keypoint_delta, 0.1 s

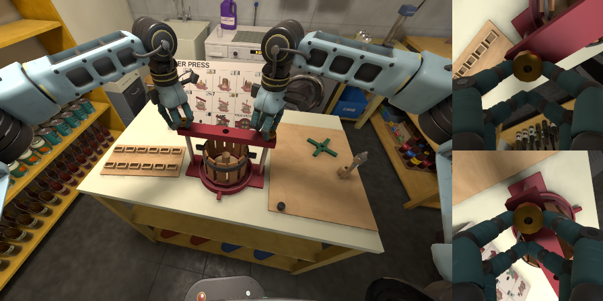R 110 344 368, 0 100 -3, -58 -2 -82, 23, tips 19 -19 130, 19 21 131, -19 4 126, -19 -5 126. L -142 343 392, 0 100 0, 69 0 -72, 23, tips 18 19 130, 19 -20 131, -19 -5 125, -19 5 125. Base. Head -4 50. Camera 1422, 0 76 64, 100 0 0

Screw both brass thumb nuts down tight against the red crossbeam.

R512500508498499473493500528t499531484i500456471m500474481r500527481 L495500512472499505527499499t500470484i500544471m500526481r500474481 B500500500
